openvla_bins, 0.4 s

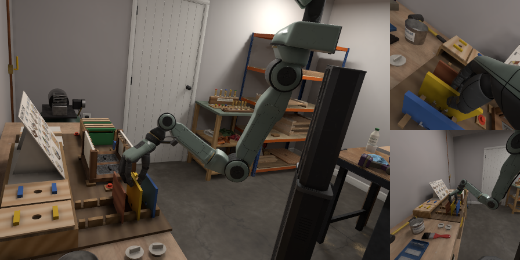R -233 199 1085, -12 97 19, -82 1 -57, 14, tips 19 40 149, 27 72 150, 5 73 150, -16 74 146. Base. Camera 679, 15 -94 -29

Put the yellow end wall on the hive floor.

128 128 128 128 128 128 0 128 130 128 128 124 128 128 122 128 128 123 128 128 128 128
